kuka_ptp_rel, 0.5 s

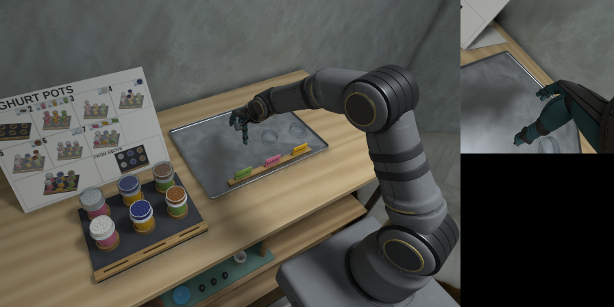R joints -13 33 -9 100 -1 11 11, 588 53 95, 1 1 -100, 100 -4 1, 78, tips 13 -6 104, 18 84 106, 4 84 105. Torso joints 540. Base. Camera 6 435 738, 58 -36 -73, -48 -88 5

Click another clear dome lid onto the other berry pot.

PTP_REL {A1 11.41, A2 4.72, A3 -0.42, A4 -2.12, A5 1.89, A6 -2.27, A7 -1.90}
